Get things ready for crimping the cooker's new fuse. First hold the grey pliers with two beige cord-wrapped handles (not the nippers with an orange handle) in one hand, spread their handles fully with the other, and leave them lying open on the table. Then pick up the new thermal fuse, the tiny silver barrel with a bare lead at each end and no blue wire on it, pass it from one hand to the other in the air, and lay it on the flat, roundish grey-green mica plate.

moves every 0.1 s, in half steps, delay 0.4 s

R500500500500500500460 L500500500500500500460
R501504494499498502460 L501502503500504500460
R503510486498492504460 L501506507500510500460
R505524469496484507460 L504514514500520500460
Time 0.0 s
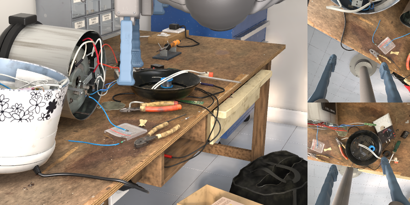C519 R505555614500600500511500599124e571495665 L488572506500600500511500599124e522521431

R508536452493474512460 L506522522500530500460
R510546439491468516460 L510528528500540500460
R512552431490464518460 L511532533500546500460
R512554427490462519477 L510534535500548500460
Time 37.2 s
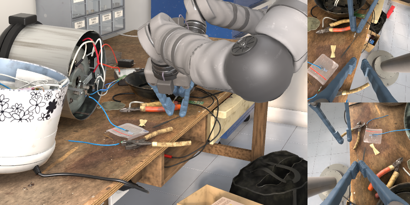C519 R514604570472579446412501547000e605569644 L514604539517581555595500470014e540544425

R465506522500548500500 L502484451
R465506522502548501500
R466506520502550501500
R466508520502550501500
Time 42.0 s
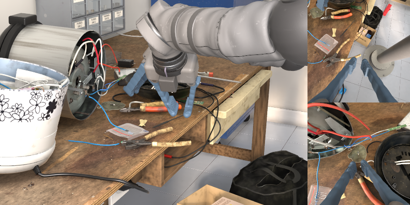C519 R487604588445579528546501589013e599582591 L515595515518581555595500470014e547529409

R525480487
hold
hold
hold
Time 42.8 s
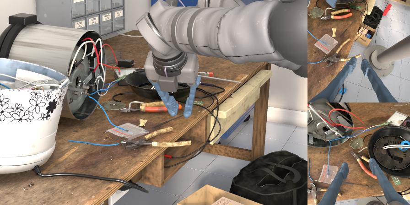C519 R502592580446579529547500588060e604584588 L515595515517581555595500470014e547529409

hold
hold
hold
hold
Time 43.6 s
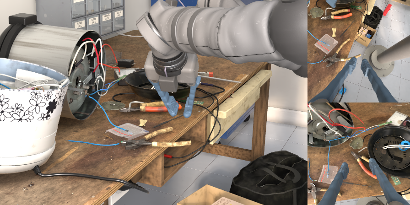C519 R502592580446579529547500588060e604584587 L515595515517581555595500470014e547529409

done
